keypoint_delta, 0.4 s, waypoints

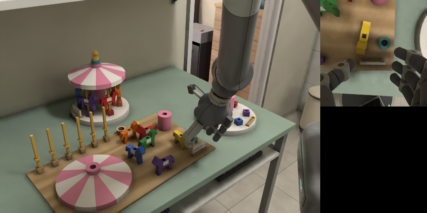R 131 564 790, -19 94 30, 75 -6 66, 73, tips 0 -49 176, 30 48 178, 0 48 178, -30 48 178. Base. Camera 635, 0 50 87, 100 -1 0

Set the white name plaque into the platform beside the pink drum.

R500530500497500498504499504t500500500i500500500m500500500r500500500 B500500500
